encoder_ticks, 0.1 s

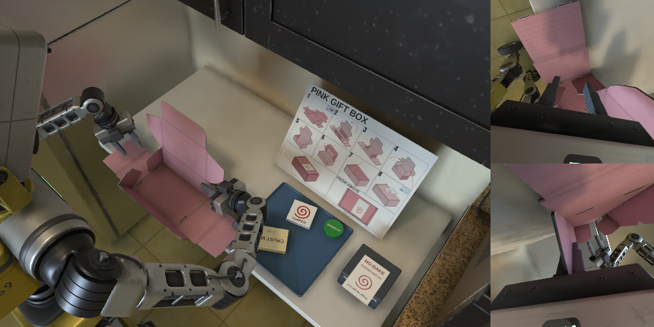R joints 44 27 -66 58 136 -60 82, 475 -32 858, -4 95 -31, -99 0 12, 2. L joints 14 41 -18 115 54 -94 96, 400 228 899, 17 -25 -95, 86 -43 26, 46. Torso joints 477. Base. Camera 42 -587 1904, 44 40 -80, 67 -75 0
2543,2358,1294,2707,3597,1367,2986,2,2208,2518,1838,3359,2661,983,3135,46,477,0,0,2048

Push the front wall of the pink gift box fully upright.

2542,2358,1296,2707,3598,1369,2982,0,2238,2545,1721,3459,2498,934,3125,46,477,0,0,2048
